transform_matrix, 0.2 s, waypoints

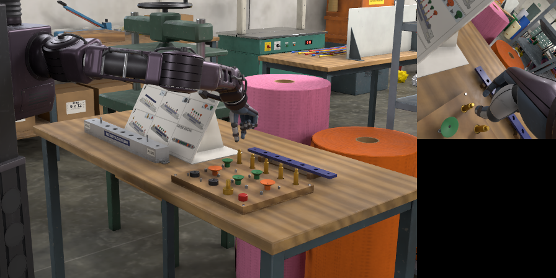R 439 -450 99, 0 0 -100, 100 -5 0, 11, tips 13 22 104, 13 56 105, 5 37 62, -8 33 56, -18 33 50. Base. Camera -1039 -1154 550, 85 46 -27, 48 -88 0
matrix: 0.053 0.999 0.001 0.439 0.999 -0.053 0.005 -0.450 0.005 0.000 -1.000 0.099; gripper: 0.011; thumb: 0.013 0.022 0.104; index: 0.013 0.056 0.105; middle: 0.005 0.037 0.062; ring: -0.008 0.033 0.056; little: -0.018 0.033 0.050
base: 0.000 0.000 0.000

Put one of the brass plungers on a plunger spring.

matrix: 0.053 0.999 0.003 0.439 0.999 -0.053 0.001 -0.450 0.001 0.003 -1.000 0.080; middle: 0.005 0.036 0.062; little: -0.018 0.032 0.051
